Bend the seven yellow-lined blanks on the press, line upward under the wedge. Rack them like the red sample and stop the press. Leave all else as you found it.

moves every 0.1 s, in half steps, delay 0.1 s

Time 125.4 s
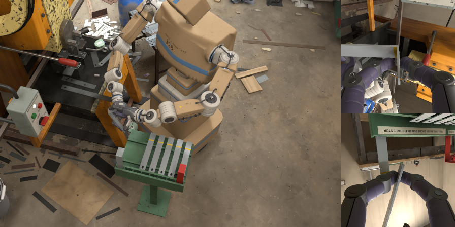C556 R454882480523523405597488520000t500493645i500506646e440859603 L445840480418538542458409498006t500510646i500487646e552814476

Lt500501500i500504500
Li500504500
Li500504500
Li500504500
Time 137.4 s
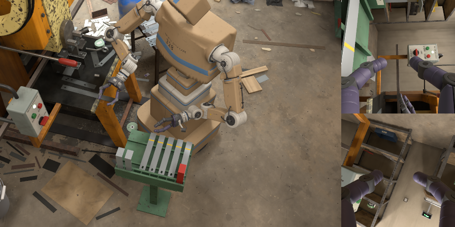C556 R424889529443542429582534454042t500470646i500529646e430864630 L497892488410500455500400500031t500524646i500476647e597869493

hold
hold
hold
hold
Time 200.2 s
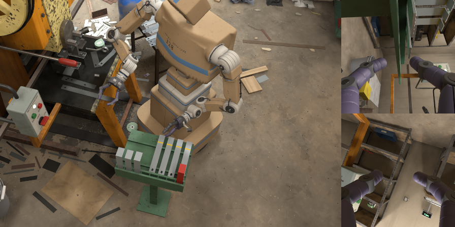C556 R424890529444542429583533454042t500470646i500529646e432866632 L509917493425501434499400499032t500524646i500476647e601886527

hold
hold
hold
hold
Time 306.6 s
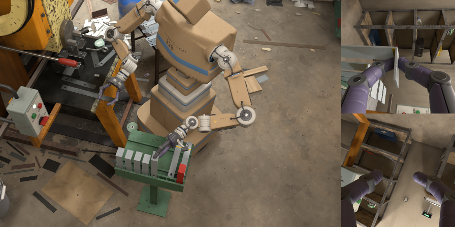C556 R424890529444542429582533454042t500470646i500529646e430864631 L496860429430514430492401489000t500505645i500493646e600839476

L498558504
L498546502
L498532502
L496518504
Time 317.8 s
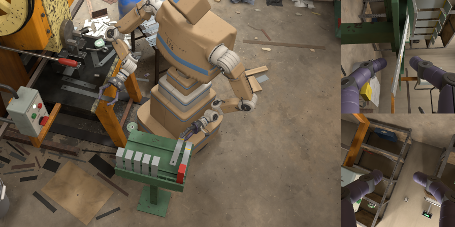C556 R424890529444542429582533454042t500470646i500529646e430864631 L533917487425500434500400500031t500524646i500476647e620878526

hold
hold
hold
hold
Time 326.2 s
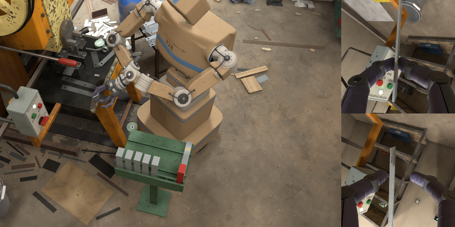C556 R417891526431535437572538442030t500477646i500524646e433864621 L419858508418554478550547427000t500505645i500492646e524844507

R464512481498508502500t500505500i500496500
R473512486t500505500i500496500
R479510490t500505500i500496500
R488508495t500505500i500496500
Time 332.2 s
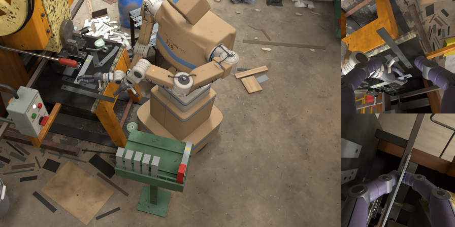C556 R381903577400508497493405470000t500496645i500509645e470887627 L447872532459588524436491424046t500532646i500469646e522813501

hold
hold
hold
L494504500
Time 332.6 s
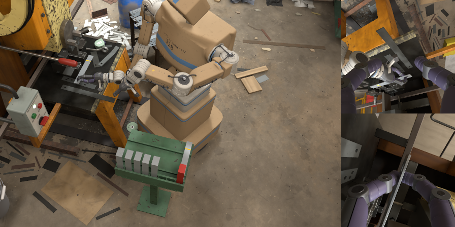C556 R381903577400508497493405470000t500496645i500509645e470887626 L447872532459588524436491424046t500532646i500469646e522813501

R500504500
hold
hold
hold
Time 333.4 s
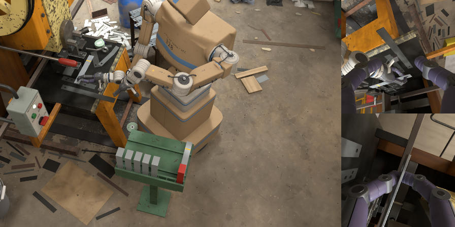C556 R382903577400508497493405470000t500496645i500509645e471887626 L446872532459588524436491424046t500532646i500469646e522813501

R475508508
R455512514502498500500
R439516517
R433518519500498500500
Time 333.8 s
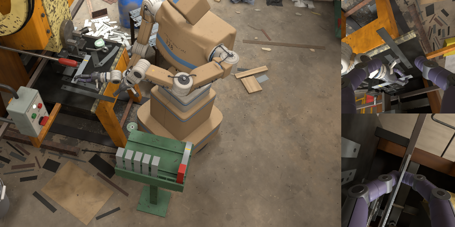C556 R375905579400508497493405470000t500496645i500509645e468887627 L446872532459588524436491423046t500532646i500469646e522813501

R435518519500498500500
R443518517500496500500
R453518516500496500500
R467516517500496500500
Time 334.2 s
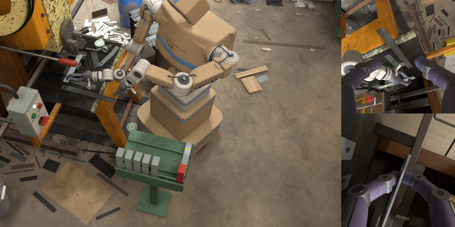C556 R363908583400507495494405471000t500496645i500509645e461885628 L446872532459588524436491424046t500532646i500469646e522813501

R479512516498496500500
R489510511
R494506506500498500500
hold
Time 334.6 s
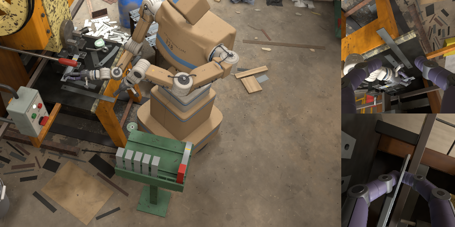C556 R359909586401507493495404472000t500496645i500509645e459884630 L446872533459588524436491424046t500532646i500469646e522813501

R498504500
hold
hold
hold
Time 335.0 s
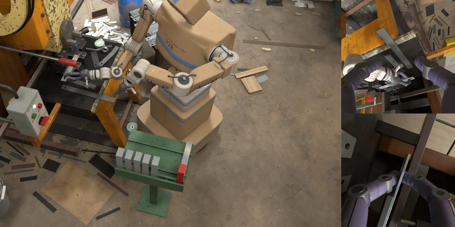C556 R359909586401507492496404472000t500496645i500509645e459885631 L446872532459588524436491423046t500532646i500469646e522813501

Rt500519489i500474485
Rt500505498i500493498
Rt500498500i500501500
Rt500497500i500503500
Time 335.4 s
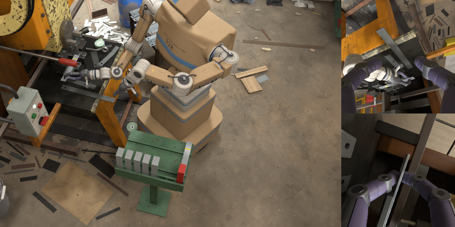C556 R359909586401507492496404472000t500494646i500509646e459885631 L446872532459588524436491424046t500532646i500469646e522813501

Rt500492499i500507500
Rt500490499i500508500
Rt500492500i500505501
Ri500501501
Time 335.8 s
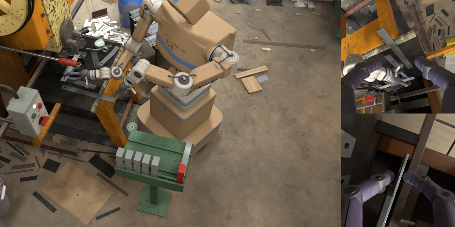C556 R359909586401507492496404472015t500485645i500516646e459885631 L446872532459588524436491424046t500532646i500469646e522813501

Rt500500501
R502504498
R512504495
R527500490
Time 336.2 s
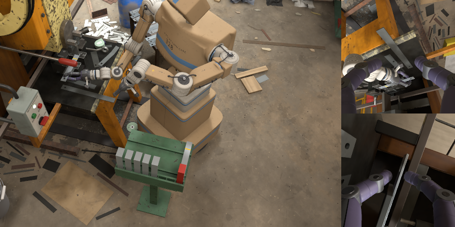C556 R360909586401507492496404472016t500484646i500516646e459885631 L446872532459588524436491424046t500532646i500469646e522813501

R541492485502498502500
R551478480504496504500
R556460475509496507500
R554440474513494513500e517508515
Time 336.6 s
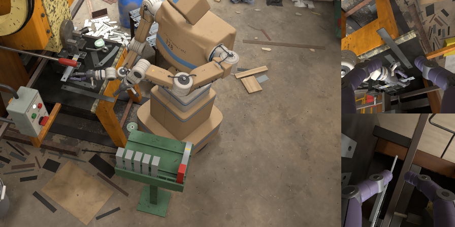C556 R370905582401506490498405469016t500484646i500516646e463887633 L446872532459588524436491424046t500532646i500469646e522813501

R548422474515490517500e506504520
R538408477520488519500
R530400478522488520500
R526400478522486520500e501502512
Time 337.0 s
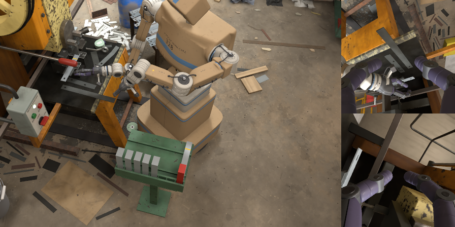C556 R380887576402496483511410458016t500484646i500516646e465888638 L446872533459588524436491424046t500532646i500469646e522813501

R524396478522486522500e501500508
R524394478522486522500e488496503
R524394476522486522500e478492498
R524396478522486522500
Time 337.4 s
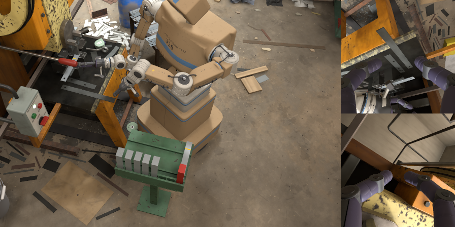C556 R386864571405486472528421446016t500484646i500516646e462887642 L446872532459588524436491424046t500532646i500469646e522813501

R524396478522486522500
R522398474522486520500
R516402471522486522500
R507408463524484524500
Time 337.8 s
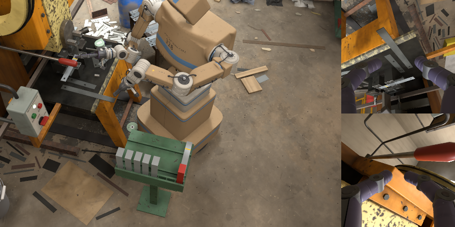C556 R392844566411479461543434439016t500484646i500516646e456885642 L446872533459588524436491424046t500532646i500469646e522813501

R496418456524484524500e444468472
R482434447524484522500
R471450442524484522500
R466466447522486518500
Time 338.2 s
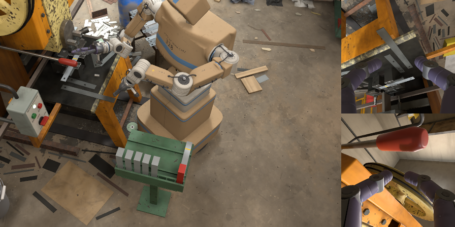C556 R392824555421472446561456434016t500484646i500516646e444878639 L446872532459588524436491424046t500532646i500469646e522813501

R468482456517490515500
R474494470511492509500
R480500481506494506500
R487504493
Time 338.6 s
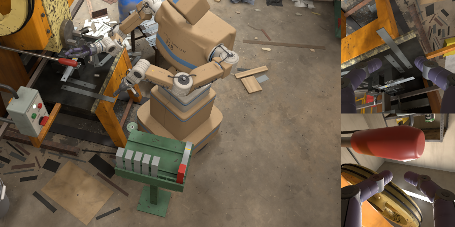C556 R386819547428470438569470434016t500484646i500516646e434870640 L446872532459588524436491424046t500532646i500469646e522813501

hold
hold
hold
hold
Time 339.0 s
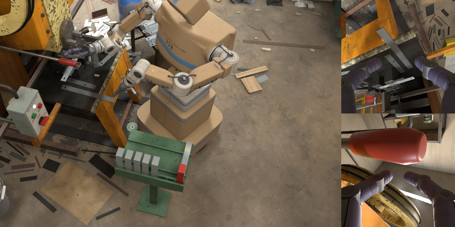C556 R386819546428471437570471434016t500484646i500516646e433869640 L446872532459588524436491424046t500532646i500469646e522813501

hold
R494506500
hold
R494504500
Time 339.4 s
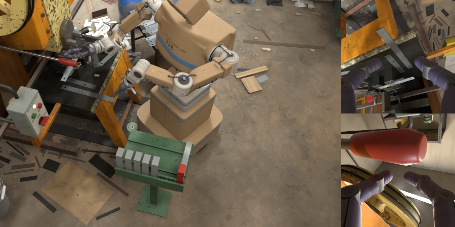C556 R386820546428471437570471434016t500484646i500516646e433869641 L446872532459588524436491424046t500532646i500469646e522813501

hold
hold
hold
hold
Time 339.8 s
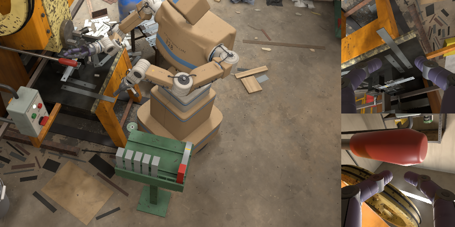C556 R386819546428471437570471434016t500484646i500516646e433869641 L446872532459588524436491424046t500532646i500469646e522813501

hold
R494510500t500492500i500508500
R494518502t500490500i500510500
R494532502
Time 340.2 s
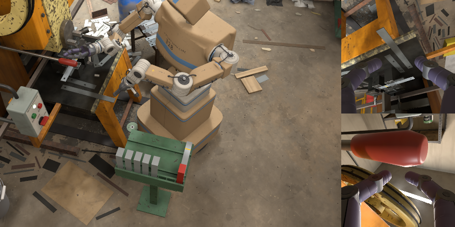C556 R386820546428471437570471434023t500480646i500519647e433869641 L446872532459588524436491424046t500532646i500469646e522813501

R494544500
R492556501
R492566501
R492568501
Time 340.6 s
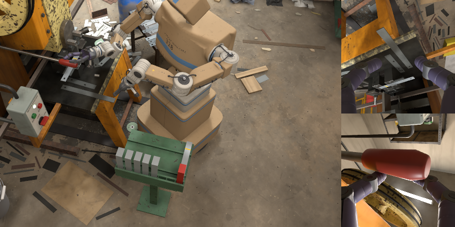C556 R385829546428470437570471435034t500475646i500526647e435871643 L447872533459588524436491424046t500532646i500469646e522813501

R492560499t500498500
R494548498t500497500
R494534498t500496500
R496514496t500496501
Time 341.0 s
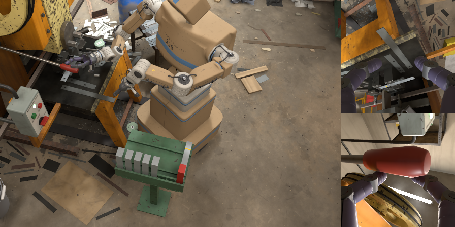C556 R385837547429469437570471435034t500476645i500526647e438874645 L447872533459588524436491423046t500532646i500469646e522813501

R498496496t500495501
R498472498t500495501
R500454500500500496500t500495501e486486479
R509444511497502492500t500495501e492492473
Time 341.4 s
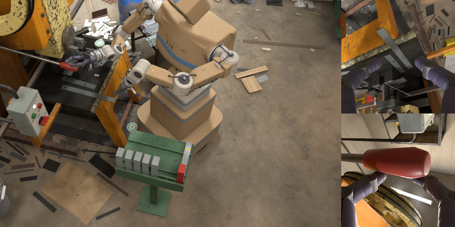C556 R385833547428470437570471434035t500475646i500526647e438874644 L447872532459588524436491423046t500532646i500469646e522813501

R520448526493504491500e507506467
R534472543485508485500e535528463
R539498557478514482500t500502500e561542457
R529536562476518478500t500503500e577552464
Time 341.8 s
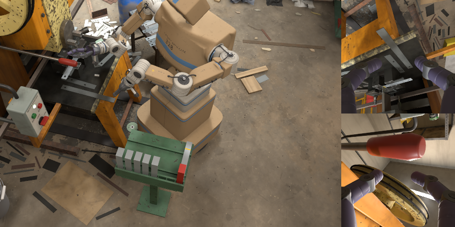C556 R391824553423471442564461434039t500470646i500526647e438874642 L446872532459588524436491424046t500532646i500469646e522813501

R515568557474518476500
R496592548474520476500
R483602537474520478500
R476610530474518478500
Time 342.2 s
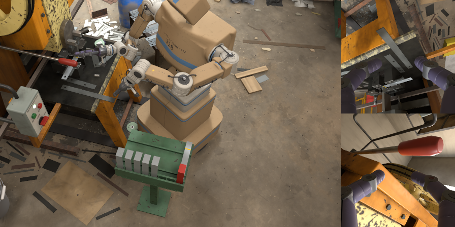C556 R394838565413476458548440436036t500473646i500526647e452883641 L446872532459588524436491424046t500532646i500469646e522813501

R474612524476516478500
R472614524476516478500
R470610522476516478500e554516476
R470610522478516478500e554512470
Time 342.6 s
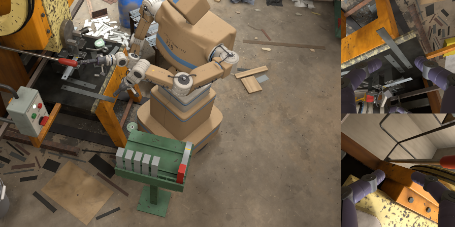C556 R388861571405484472530423444036t500473646i500526647e462887641 L446872532459588524436491424046t500532646i500469646e522813501

R472610522478516478500e544508468
R472608522478516478500e532504467
R470612522478516478500e525502464
R466606523478516480500
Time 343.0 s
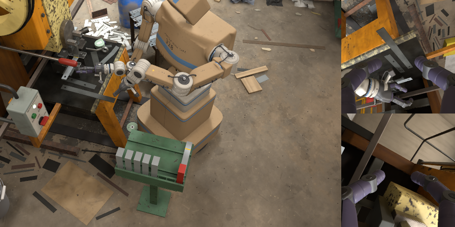C556 R383884576401495485511411455036t500473646i500526647e470889637 L446872532459588524436491423046t500532646i500469646e522813501

R460604525478514480500
R456588524485510483500e490492473
R453572520489508487500e482492477
R461546515493506491500e484494481
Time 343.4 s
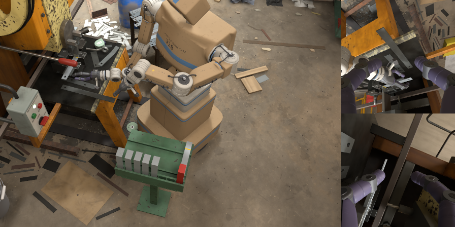C556 R374904581400505494497406467036t500473646i500526647e470888631 L446872532459588524436491423046t500532646i500469646e522813501

R473526508
R484512505
R494506500500500498500
hold
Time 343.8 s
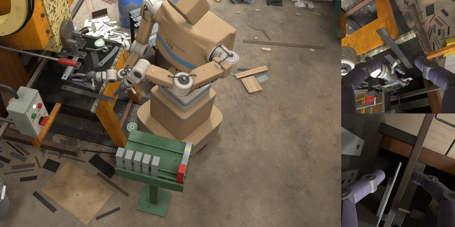C556 R370909583400508496493405469036t500473646i500526647e467887628 L446872532459588524436491424046t500532646i500469646e522813501

hold
hold
hold
R498504498
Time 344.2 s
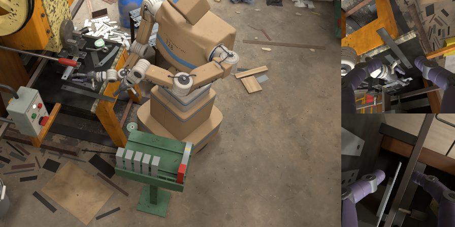C556 R370909583400509496493405470036t500473646i500526647e467887628 L446872532459588524436491424046t500532646i500469646e522813501

hold
hold
hold
hold
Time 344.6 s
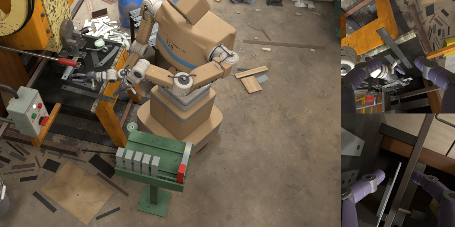C556 R370909583400509496493405469036t500473646i500526647e467887628 L446872532459588524436491424046t500532646i500469646e522813501

hold
R488504503t500503500i500498500
R477506508t500506500i500495500
R465506511502502500500
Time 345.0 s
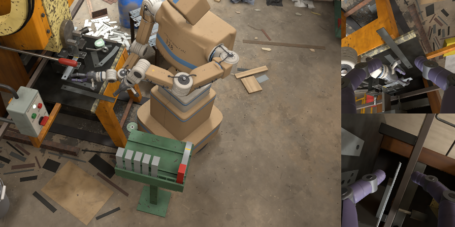C556 R369909583400509496493405470035t500474646i500526647e466887628 L446872532459588524436491424046t500532646i500469646e522813501

R461506511t500506500i500495500
R463504509502502500500t500506500i500495500
R469506509t500506500i500495500
R476504504t500506500i500495500
